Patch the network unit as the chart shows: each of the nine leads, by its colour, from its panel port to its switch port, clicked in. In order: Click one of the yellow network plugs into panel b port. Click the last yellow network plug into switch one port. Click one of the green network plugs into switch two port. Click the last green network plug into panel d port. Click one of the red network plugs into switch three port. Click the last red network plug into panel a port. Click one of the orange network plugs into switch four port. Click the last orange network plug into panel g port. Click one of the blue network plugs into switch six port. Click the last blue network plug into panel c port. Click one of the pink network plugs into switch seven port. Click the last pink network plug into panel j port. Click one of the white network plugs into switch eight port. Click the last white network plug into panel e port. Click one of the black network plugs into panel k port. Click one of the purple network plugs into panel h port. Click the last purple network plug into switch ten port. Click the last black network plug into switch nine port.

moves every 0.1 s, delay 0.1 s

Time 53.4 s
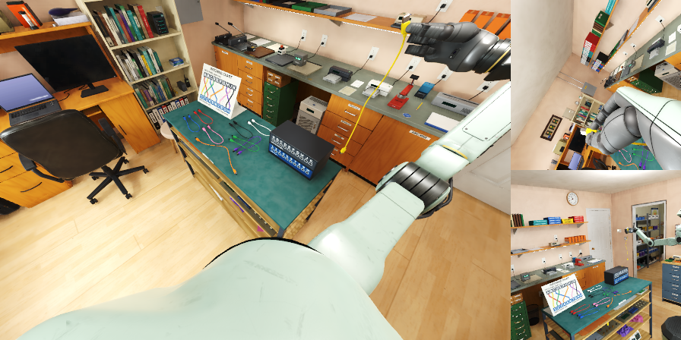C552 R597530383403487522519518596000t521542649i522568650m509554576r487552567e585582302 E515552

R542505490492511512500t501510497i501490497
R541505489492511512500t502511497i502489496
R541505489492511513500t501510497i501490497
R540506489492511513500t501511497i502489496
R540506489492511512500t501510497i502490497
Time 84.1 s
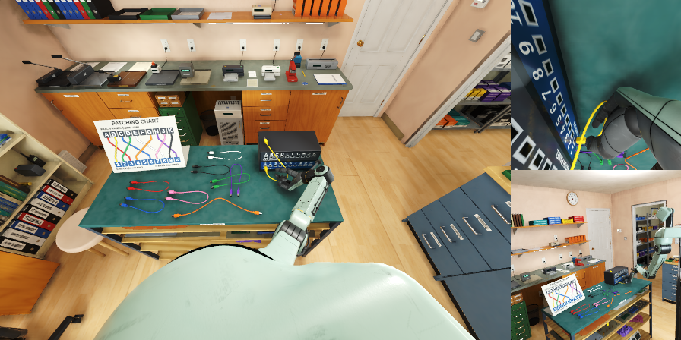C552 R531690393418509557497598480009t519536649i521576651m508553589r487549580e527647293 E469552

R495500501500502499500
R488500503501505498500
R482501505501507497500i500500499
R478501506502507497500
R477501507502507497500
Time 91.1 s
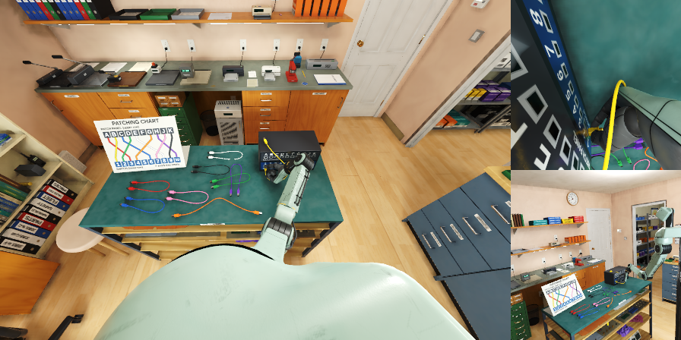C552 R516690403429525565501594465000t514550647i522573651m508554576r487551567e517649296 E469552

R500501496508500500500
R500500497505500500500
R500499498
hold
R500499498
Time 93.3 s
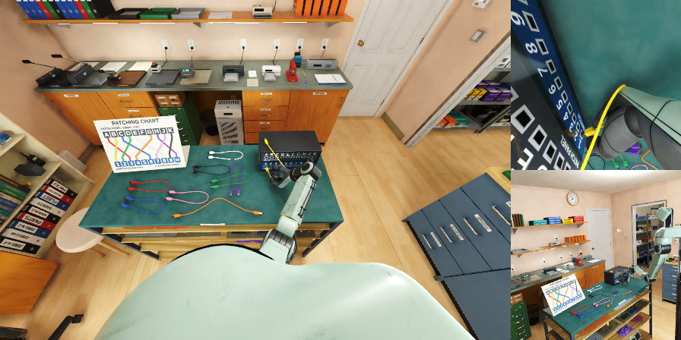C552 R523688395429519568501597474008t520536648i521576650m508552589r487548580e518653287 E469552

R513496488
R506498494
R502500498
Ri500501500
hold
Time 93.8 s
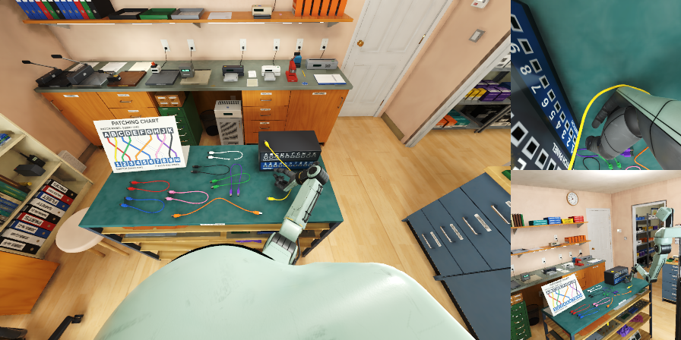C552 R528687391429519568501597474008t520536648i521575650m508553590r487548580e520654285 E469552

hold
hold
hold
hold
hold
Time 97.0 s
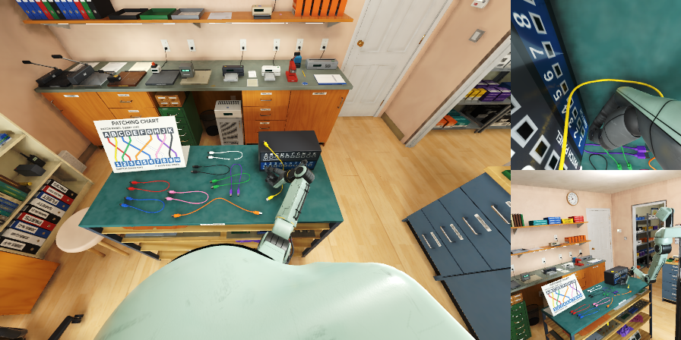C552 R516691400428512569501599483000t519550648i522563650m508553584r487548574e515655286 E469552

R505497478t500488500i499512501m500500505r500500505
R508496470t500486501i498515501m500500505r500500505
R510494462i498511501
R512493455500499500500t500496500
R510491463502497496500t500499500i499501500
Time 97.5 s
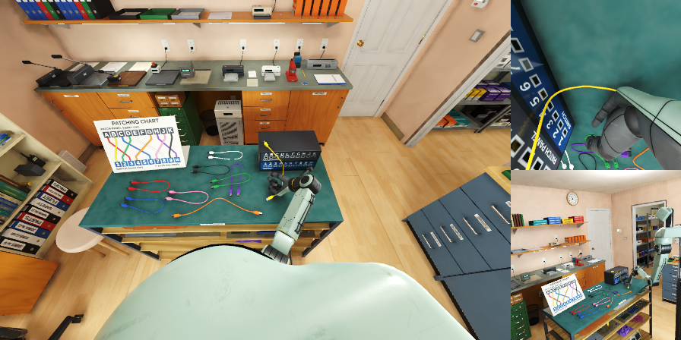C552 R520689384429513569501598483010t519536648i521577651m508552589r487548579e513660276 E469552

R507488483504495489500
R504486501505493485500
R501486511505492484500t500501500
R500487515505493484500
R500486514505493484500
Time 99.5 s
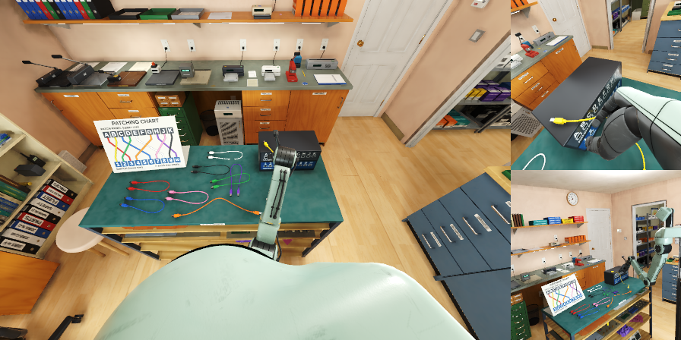C552 R522656395451570552587533537010t519536648i521577651m508552589r487548580e505658283 E469552

R495480513504494484500
R495481516504494485500
R496485517504495487500
R497489516503496490500
R498492514502498493500
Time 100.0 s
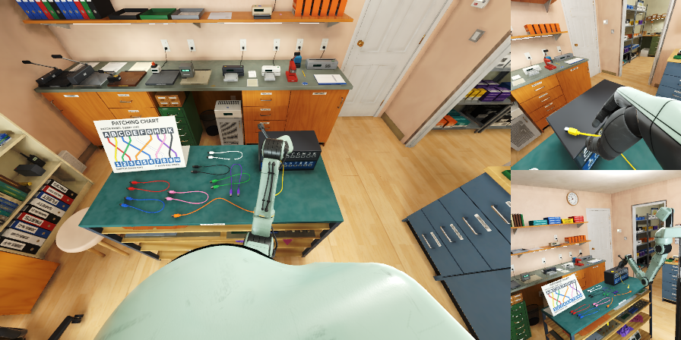C552 R520647403466578553588505548010t519536648i521577651m508552589r487548580e502656288 E469552

R499495509501499496500
hold
hold
hold
R500500500
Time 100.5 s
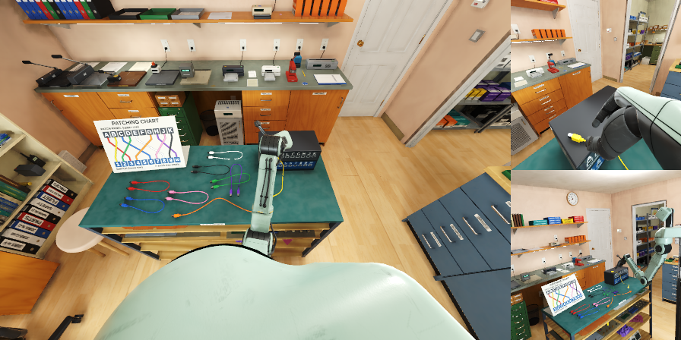C552 R520645406470579554587500549010t519536648i521577651m508552589r487548580e501655291 E469552

R499501501t500498501i500503500
R498505505502500501500t500497501i499504500
R496509510504500502500t500497500
R494513514505500502500
R492516517506501503500i500501500
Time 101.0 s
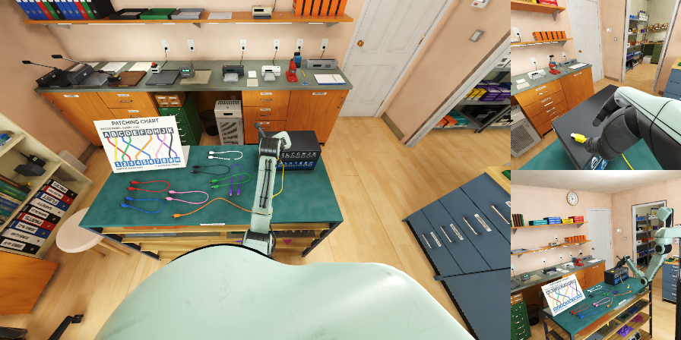C552 R519648410468576556587500549014t519533649i520581651m508552589r487548580e501656290 E469552

R492519516505501503500
R493520514504501502500
R495517510
R496513506
R498507502501500500500
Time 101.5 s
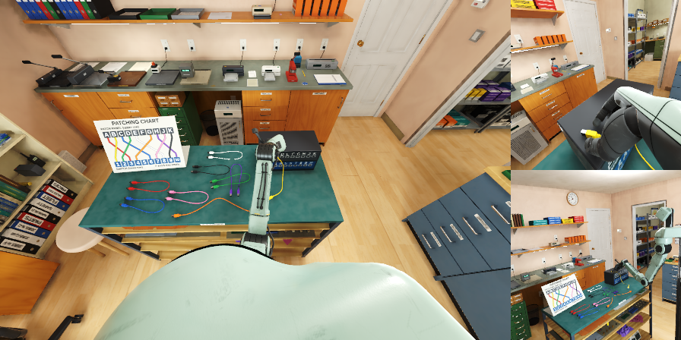C552 R515657418466571562588500548015t519533648i520581651m508552589r487548580e499657288 E469552

hold
hold
hold
Rt499502500i500496500
Rt499504500i500494500
Ri501494500
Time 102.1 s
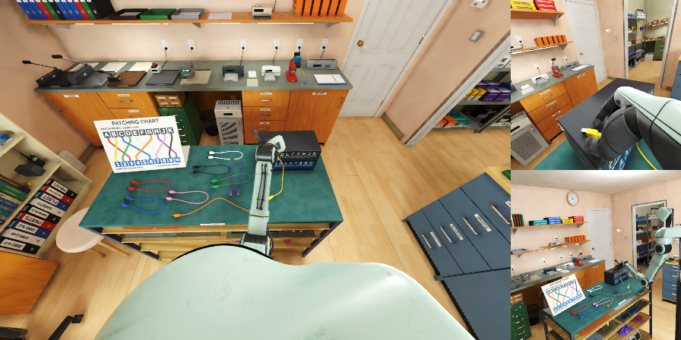C552 R515658418466570562587500548014t520533648i520581651m508552589r487548580e499657287 E469552

Rt499504500i501493500
Rt499504500i501494500
Rt499505500i501493500
Rt499506500i501493500
Rt499507499i501493499
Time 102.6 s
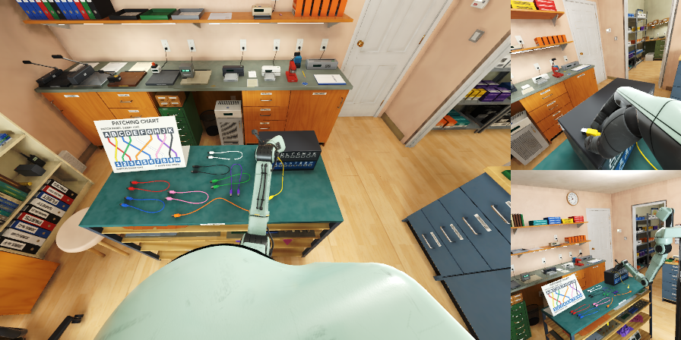C552 R515658418466570562587500549007t521536649i522570651m508552589r487548580e499657288 E469552

Rt498508499i500494499
Rt499505499i500497499
Rt499509498i501493498m500500499r500500499
Rt500514496i502488496m500500496r500500496
Rt500517495i503486495
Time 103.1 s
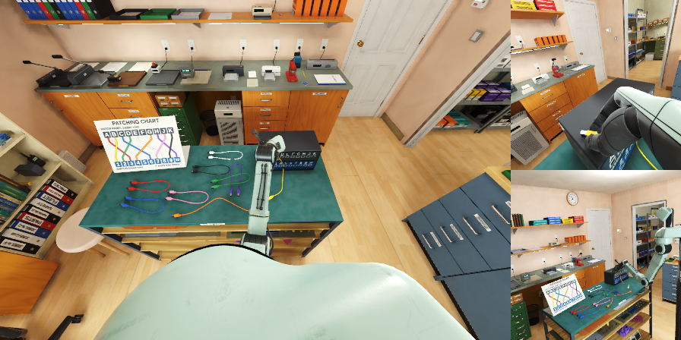C552 R515658418466570562587500549002t521537650i522565651m508552589r487548579e499657288 E469552

Ri502487495m500500496r500500496
Ri502486495m500500496r500500497
Rm500500496r500500497
Rm500500496r500501497
hold
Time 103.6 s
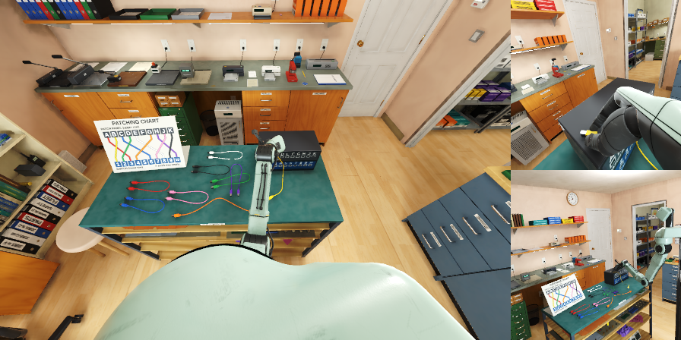C552 R515658418466570562587500549001t521538650i522564650m508553582r487548573e499657288 E469552

Rm500500496r500501497
R501498501
R501490501m500501497r500501497
R501484499499501502500t500514496i502488496
R501483496498502506500t500510497i501492497r500501498
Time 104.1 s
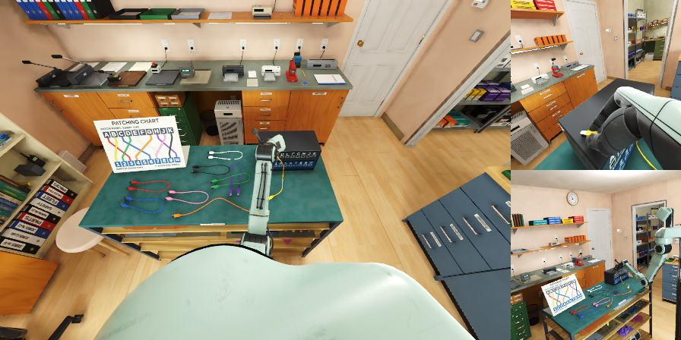C552 R515656418466571562588500548001t520539649i522564651m508553577r487550569e499656288 E469552

R502488493497503509500t500509498i501493498r500501500
R504494491496504512500m500500501r500501501
R505499490495505515500t501509498i501491498m500500502r500500502
R505501490495505516500t501508498
R505501489495505516500t502509498i502489497
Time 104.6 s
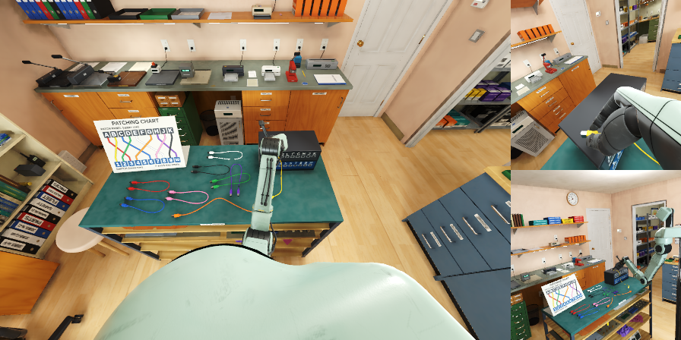C552 R516651414457567561589520542001t519540649i522566651m508554577r487551569e502655291 E469552

R504501489495505516500t502511497i502488496m500500499r500500499
R504501489494505516500t502512497i502488496
R504501489494504515500t502512497i502490497m500500498r500501498
R505500489495505515500t502513496i502489496
R504501489495505516500t502514496i502487495
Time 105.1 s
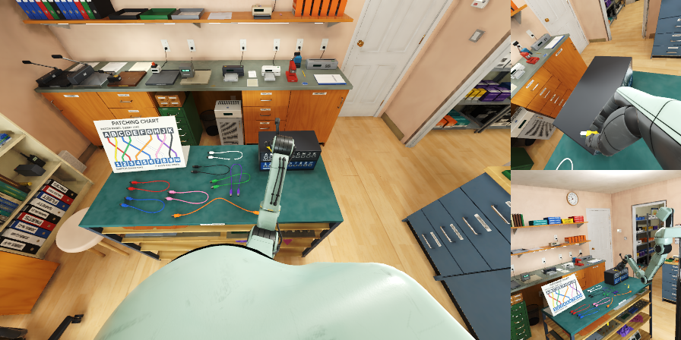C552 R518651408444557560582550530001t520539649i522565651m508554577r487551568e506654292 E469552

R504501489495505516500t502512497i502488496
R504501489495505516500t502510497i502489496
R504501489494504516500t502512497i502488496
R504501489494504516500t502510497i501489496
R504501489495505516500t502512497i501488496
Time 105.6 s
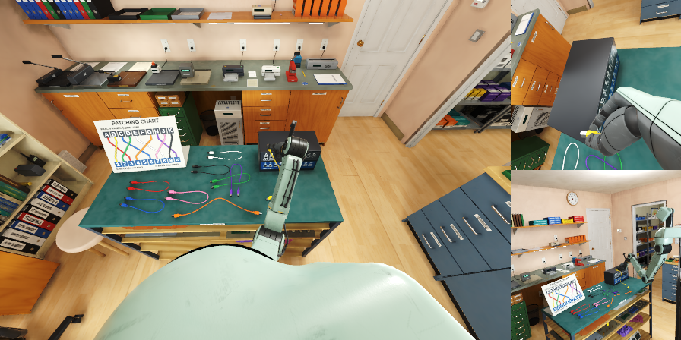C552 R520651402434544561564575516001t520539649i523565651m508554576r487552567e511653291 E469552

R504502488495505516500t502513496i502487495
R504502488495505515500t502512497i502488496
R503501489495505515500t502513496i502487495
R503501488495505516500t502509497i501491497
R503502489495505516500t501508498i501492498m500500501r500500501
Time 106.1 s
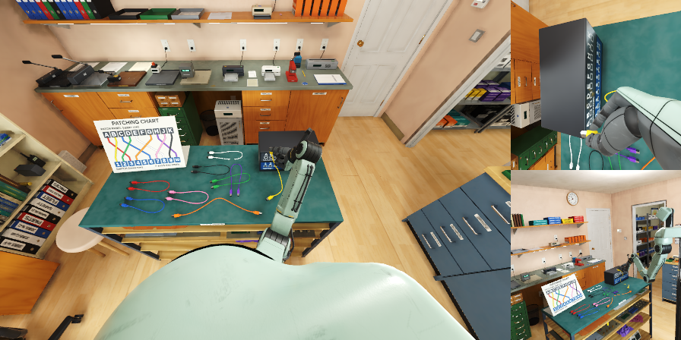C552 R521651396430529565540592502001t520540649i522565651m508554576r487552567e515654289 E469552

R503502489495504516500i501491498r500499501
R504501488495504516500i501491497
R503502488495505516500t502509498m500500501r500499501
R503504489495505516500t502509498
R502515493496504513500m500500501r500500501
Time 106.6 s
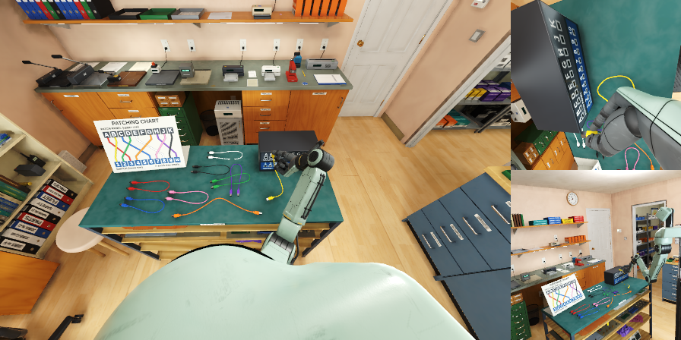C552 R523652389430513570509599491001t520539649i522565651m508554577r487551568e518655285 E469552

R501532500498502507500
R500539507499501503500
R500536511
R500527512t501510497i501490497
R500519510t500512497i502489497m500500499r500500499
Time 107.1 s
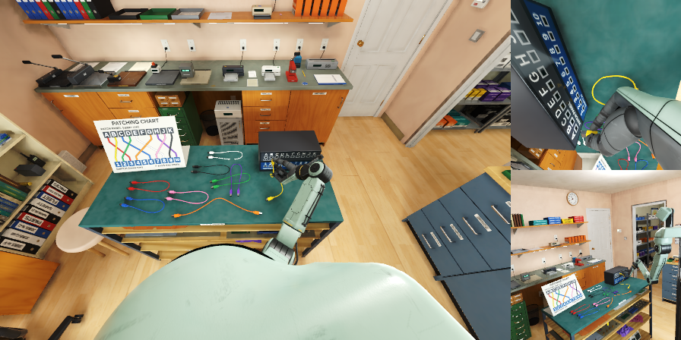C552 R524667390431507573495599486001t521539649i522565651m508554578r487551569e517657281 E469552

R500512507t500513497i502487496m500500498r500501499
Rt500514496i502485495r500501498
Ri502486495
Rt501510497i502490497
Rt500509498i501491498m500500501r500499501
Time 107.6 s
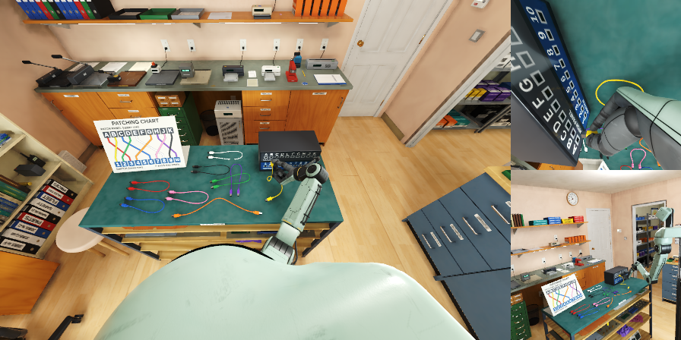C552 R524672394432507573496599486001t520540649i522565651m508554576r487552568e517656282 E469552

R500500502500499500500t501512497i502488496
R500501505500497501500i502487496
R500502507500496501500t501515496i502487496m500500499r500501499
R501502509501495500500
R500502509501495500500
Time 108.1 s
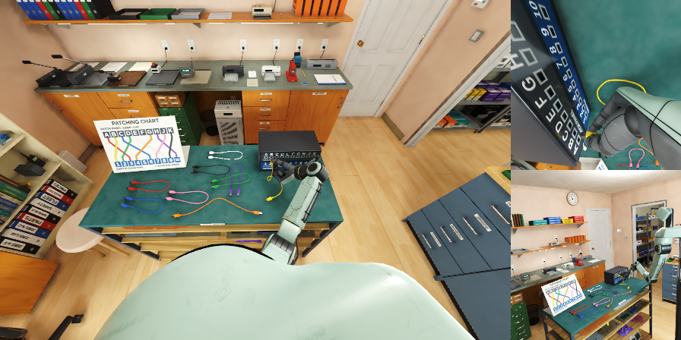C552 R524673395429506570495599486001t519538650i522563651m508554577r487551568e519655285 E469552

R500502507500496501500
R500501505
R500500504
R500500504
R500499504
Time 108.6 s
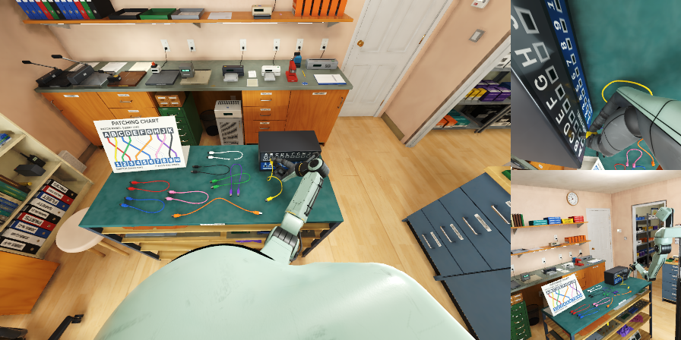C552 R524674399425505566495599487001t519538650i522563651m508554576r487552567e521652289 E469552

R499499503
R499500503
R499500504t502518495i502486495
R498499505t503520494i503484494
Rt503521494i503481493
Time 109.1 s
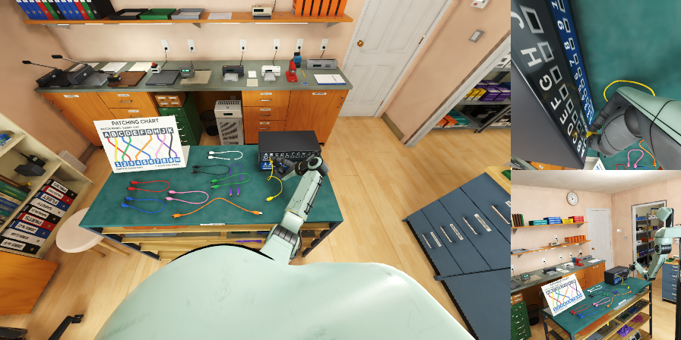C552 R524674401425505566495599486001t518538650i522564651m508554576r487552567e521651291 E469552

Rt504522493i504478492
Rt504524492i505476490
Rt504525492i505476490
hold
hold
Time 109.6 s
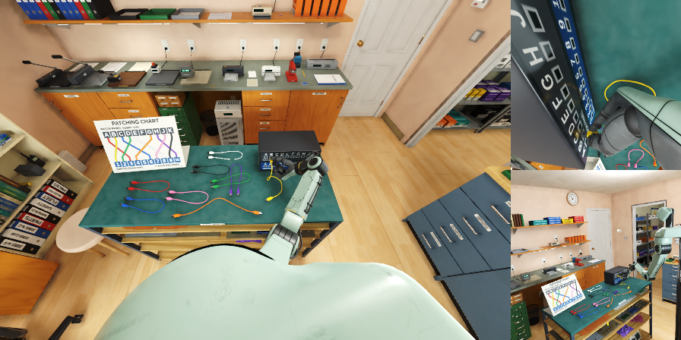C552 R523674401425505566495599486000t518540649i522564651m508554576r487552567e521651291 E469552

R499498504498499500500t506533487i507466484
R498498506495499499500t506536485i508463482
R498497508494500499500t507537485i508462481
R498498508494499500500
R498498510494496500500
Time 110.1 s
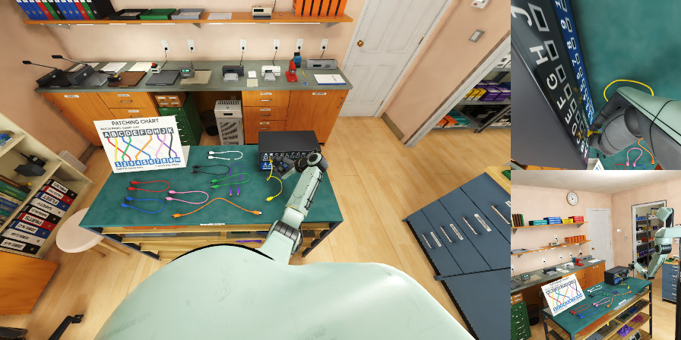C552 R523673402425510565496598480000t516542649i522565651m508554576r487552567e522649294 E469552

R499499511493494500500
R497498510493499500500
R494498509495505498500
R492498507498508498500
R491499507500508498500
